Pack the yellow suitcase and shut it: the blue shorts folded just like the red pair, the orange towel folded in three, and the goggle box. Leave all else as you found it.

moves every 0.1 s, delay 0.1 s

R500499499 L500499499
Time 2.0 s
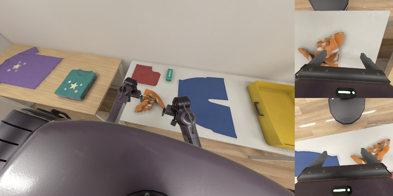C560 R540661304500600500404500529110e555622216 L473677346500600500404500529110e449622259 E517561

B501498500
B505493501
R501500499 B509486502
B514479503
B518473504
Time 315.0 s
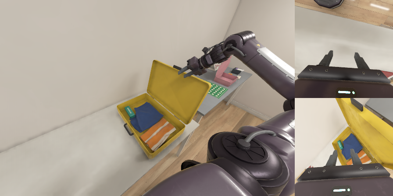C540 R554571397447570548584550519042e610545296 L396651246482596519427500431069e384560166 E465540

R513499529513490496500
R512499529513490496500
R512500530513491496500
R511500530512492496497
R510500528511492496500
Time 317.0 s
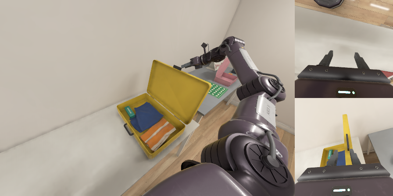C540 R566572428439557556578526558038e595549318 L396651245482596519427500431069e384560165 E465540

hold
R500498498
R500500500e498495500
R502500507
R504500513
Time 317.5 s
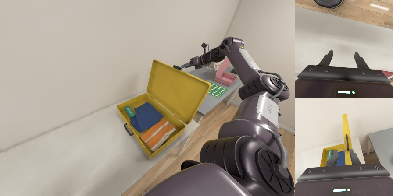C540 R566573429439557556578526558038e594546318 L396651245482596519427500431069e384560165 E465540

R504504514
R503501512
R503500509
R503499505
hold
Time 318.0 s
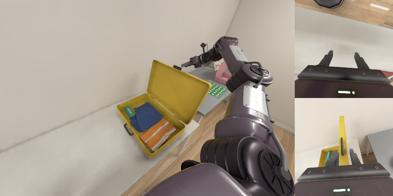C540 R569574437439557556577526558038e583541326 L396651245482596519427500431069e384560165 E465540

hold
hold
R499499498
hold
R497499497
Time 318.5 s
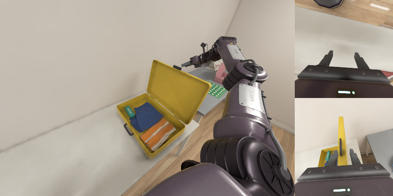C540 R569574437440557556578526557038e583541327 L396651245482596519427500431069e384560165 E465540

R496498496
hold
hold
hold
hold
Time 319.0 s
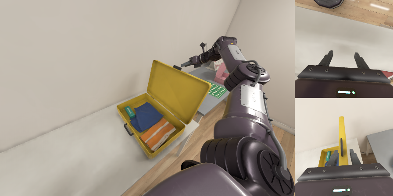C540 R568574437440557556578526557038e584542326 L396651245482596519427500431069e384560165 E465540

R496500499500500499496
R493501499501500499492
R490502499501500499500
R490503500501500498489
R490503502
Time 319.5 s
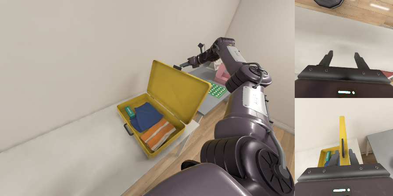C540 R564575438441557557578524558027e586543325 L396651245482596519427500431069e384560165 E465540

R491504504501500499497
R491505505
R492506504500500500500
R494505503
R496504502
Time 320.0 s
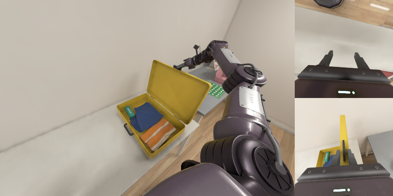C540 R560579441441558557578523558024e584544326 L396651245482596519427500431069e384560165 E465540

R498501500
hold
hold
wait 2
R500498498
hold
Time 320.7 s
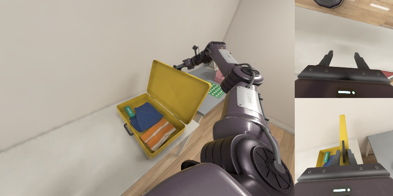C540 R560580442441558557578523558024e583544327 L396651245482596519427500431069e384560165 E465540

hold
hold
R500499497500500501497
R499499497
hold
hold
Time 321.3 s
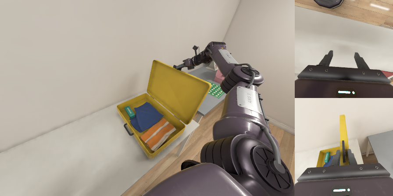C540 R560580442441557557578524558021e583545327 L396651245482596519427500431069e384560165 E465540

R500499497501500500497
hold
R500499497500500500497
R499498498
R499498498500500500497
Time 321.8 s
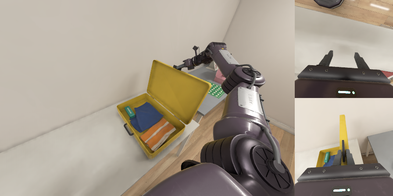C540 R560580441441557557578523558015e583545327 L396651245482596519427500431069e384560165 E465540

hold
R500499498500500500497
hold
R500498498500500500497
hold
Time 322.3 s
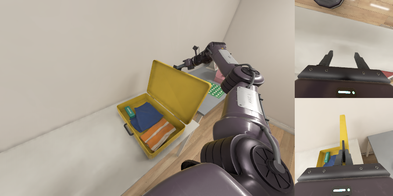C540 R560580442441557557578523558008e583545327 L396651245482596519427500431069e384560165 E465540

hold
R497498496501500500500
R494497494501500499500
R491496492501499498500
R489496491502499498500
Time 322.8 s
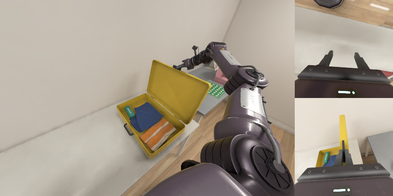C540 R558579440442557558579521558008e587546324 L396651245482596519427500431069e384560165 E465540

R486495489502500497500
R485495487503500496500
R483495486503499496500
R482495485503499496500
R480495484504499495500
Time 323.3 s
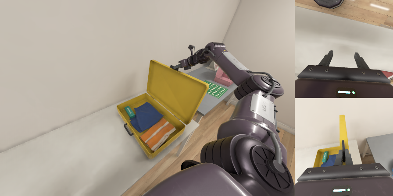C540 R550577434447558562580511559008e595549318 L395651245482596519427500431069e384560165 E465540

R478496483504499495500
R478496482504499495500
R478497482504499495500
R478498482504499495500
R478499482504499495500
